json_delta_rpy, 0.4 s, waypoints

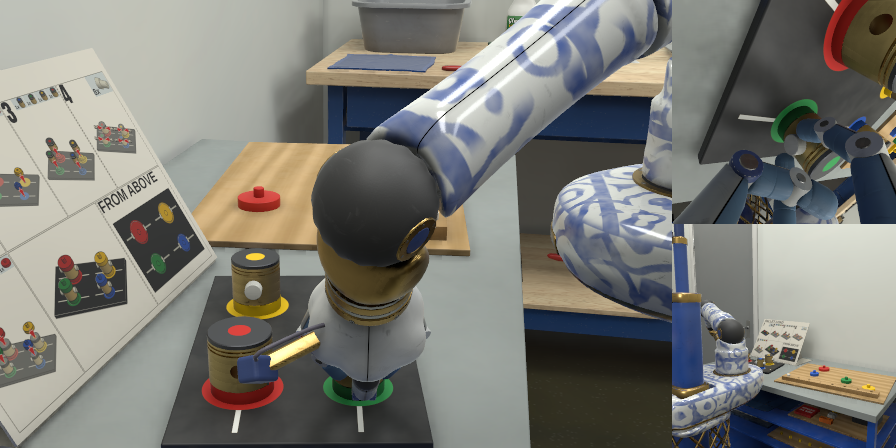R 404 388 46, 11 -57 -81, 15 -80 58, 32, tips 0 29 102, 19 10 147, -18 11 147. Base. Camera 313 980 399, 18 -92 -34, -98 -19 0

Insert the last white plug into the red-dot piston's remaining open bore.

{"arm": {"position": {"x": 0.1, "y": -0.2, "z": 17.2}, "rotation": {"roll": -0.4, "pitch": 0.4, "yaw": 0.1}, "thumb": {"thumb_x": 0.0, "thumb_y": -0.1, "thumb_z": 0.1}, "index": {"index_x": -0.3, "index_y": 0.0, "index_z": -0.4}, "middle": {"middle_x": 0.0, "middle_y": -1.0, "middle_z": -1.0}}, "base": {"forward": 0.0, "left": 0.3, "turn_left": 0.0}}
